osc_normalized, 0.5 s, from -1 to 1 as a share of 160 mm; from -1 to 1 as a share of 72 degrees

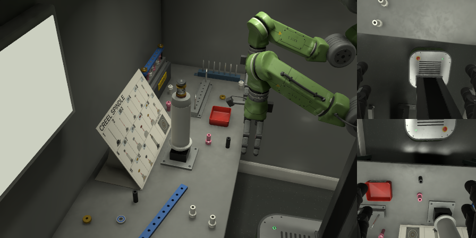R 361 -129 1053, 0 0 -100, 0 100 0, 126, tips 18 -74 147, 18 74 147, -18 74 147, -18 -74 147. L 352 149 1053, 0 0 -100, 0 -100 0, 126, tips 18 74 147, 18 -74 147, -18 -74 147, -18 74 147. Base. Camera 418 1080 1812, 14 -78 -61, -98 -19 1

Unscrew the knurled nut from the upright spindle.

[0.018, 0.009, -0.005, 0.000, 0.002, 0.000, -1.00, 0.000, 0.000, 0.000, 0.000, 0.000, 0.000, 0.000, 0.000, 0.000, 0.000, 0.000, 0.000, 0.018, 0.008, -0.007, 0.000, 0.002, 0.000, -1.00, 0.000, 0.000, 0.000, 0.000, 0.000, 0.000, 0.000, 0.000, 0.000, 0.000, 0.000, 0.000, 0.018, 0.003, 0.000]
